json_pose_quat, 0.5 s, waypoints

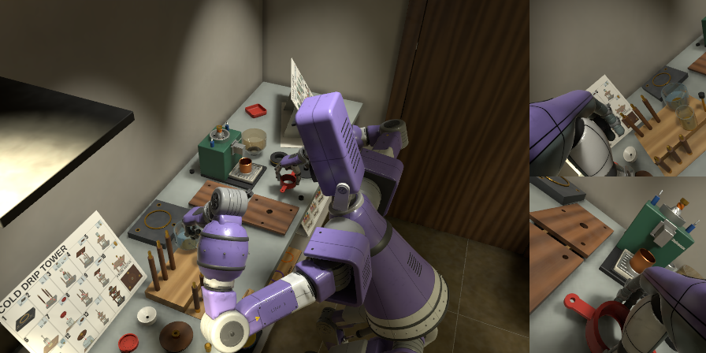R 429 -436 65, 1 0 -100, 100 0 1, 64, tips 16 6 125, 24 85 125, 6 85 125, -10 42 56. L 418 250 384, 0 0 -100, -99 15 0, 43, tips 15 -18 124, 24 -75 126, 6 -76 125, -10 -40 66. Base. Camera -73 980 1313, 31 -71 -64, -92 -40 1
{"right": {"position": [0.429, -0.436, 0.065], "rotation": [0.002, 0.707, 0.707, 0.001], "gripper": 0.064, "thumb": [0.016, 0.006, 0.125], "index": [0.024, 0.085, 0.125], "middle": [0.006, 0.085, 0.125], "ring": [-0.010, 0.042, 0.056]}, "left": {"position": [0.418, 0.250, 0.384], "rotation": [0.000, -0.652, 0.758, -0.002], "gripper": 0.043, "thumb": [0.015, -0.018, 0.124], "index": [0.024, -0.075, 0.126], "middle": [0.006, -0.076, 0.125], "ring": [-0.010, -0.040, 0.066]}, "base": [0.000, 0.000, 0.000]}

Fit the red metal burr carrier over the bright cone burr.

{"right": {"position": [0.466, -0.443, 0.170], "rotation": [0.002, 0.707, 0.708, 0.001], "gripper": 0.049, "thumb": [0.016, 0.026, 0.123], "index": [0.022, 0.075, 0.125], "middle": [0.006, 0.073, 0.124], "ring": [-0.011, 0.043, 0.056]}, "left": {"gripper": 0.042, "thumb": [0.015, -0.019, 0.124]}}
